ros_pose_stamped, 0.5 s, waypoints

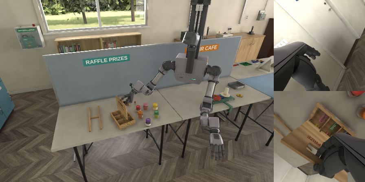R 532 -516 981, 80 -59 -9, -7 6 -100, 14, tips 14 34 124, 22 63 126, 5 63 125, -12 43 56, -28 40 51. L 715 292 869, 41 16 -90, -90 -7 -42, 96, tips 15 12 123, 26 -105 124, 5 -106 125, -16 -106 122, -40 -102 103. Base. Camera 1559 121 1789, -78 -36 -50, -41 91 -2
right_pose: {position: {x: 0.5323, y: -0.5160, z: 0.9814}, orientation: {x: -0.333, y: 0.659, z: -0.601, w: 0.307}}
right_gripper: {position: 0.0138}
right_thumb: {thumb_x: 0.0143, thumb_y: 0.0338, thumb_z: 0.1237}
right_index: {index_x: 0.0218, index_y: 0.0625, index_z: 0.1255}
right_middle: {middle_x: 0.0050, middle_y: 0.0626, middle_z: 0.1254}
right_ring: {ring_x: -0.0118, ring_y: 0.0430, ring_z: 0.0556}
right_little: {little_x: -0.0278, little_y: 0.0404, little_z: 0.0511}
left_pose: {position: {x: 0.7154, y: 0.2918, z: 0.8685}, orientation: {x: -0.726, y: 0.650, z: -0.101, w: 0.202}}
left_gripper: {position: 0.0960}
left_thumb: {thumb_x: 0.0150, thumb_y: 0.0120, thumb_z: 0.1231}
left_index: {index_x: 0.0259, index_y: -0.1054, index_z: 0.1244}
left_middle: {middle_x: 0.0050, middle_y: -0.1062, middle_z: 0.1253}
left_ring: {ring_x: -0.0161, ring_y: -0.1063, ring_z: 0.1217}
left_little: {little_x: -0.0397, little_y: -0.1020, little_z: 0.1032}
base: {forward: 0.0000, left: 0.0000, turn_left: 0.000}

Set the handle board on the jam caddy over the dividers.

right_pose: {position: {x: 0.5314, y: -0.5139, z: 0.9660}, orientation: {x: -0.333, y: 0.658, z: -0.601, w: 0.307}}
right_gripper: {position: 0.0004}
right_thumb: {thumb_x: 0.0182, thumb_y: 0.0628, thumb_z: 0.1108}
right_index: {index_x: 0.0199, index_y: 0.0428, index_z: 0.1176}
right_middle: {middle_x: 0.0050, middle_y: 0.0465, middle_z: 0.1174}
right_ring: {ring_x: -0.0117, ring_y: 0.0431, ring_z: 0.0557}
right_little: {little_x: -0.0276, little_y: 0.0405, little_z: 0.0511}
left_pose: {position: {x: 0.7156, y: 0.2919, z: 0.8689}, orientation: {x: -0.724, y: 0.653, z: -0.101, w: 0.199}}
base: {forward: 0.0005, left: -0.0005, turn_left: 0.000}
